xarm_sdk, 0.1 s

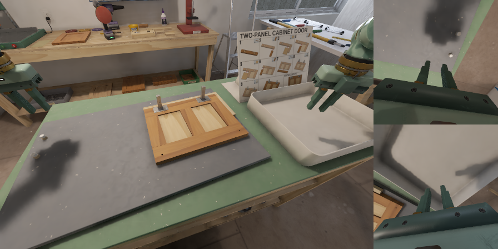R 537 -426 134, 0 0 -100, -32 -95 0, 24. L 517 462 145, 0 -1 -100, -34 94 -1, 28. Base. Head 0 47. Camera 187 0 418, 69 0 -73, 0 -100 0
right.set_servo_cartesian([537.3, -426.1, 134.0, -180.0, 0.0, -19.0])
right.set_gripper_position(189)
left.set_servo_cartesian([517.3, 462.4, 144.8, -179.6, 0.0, -160.0])
left.set_gripper_position(220)
base.move(0.0, 0.0, 0.0)
head.move(0.0, 46.6)

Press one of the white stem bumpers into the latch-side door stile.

right.set_servo_cartesian([537.4, -426.2, 133.9, -180.0, -0.1, -19.0])
left.set_servo_cartesian([500.8, 507.4, 122.3, -179.9, 0.0, -159.9])
base.move(0.0, 0.1, 0.0)
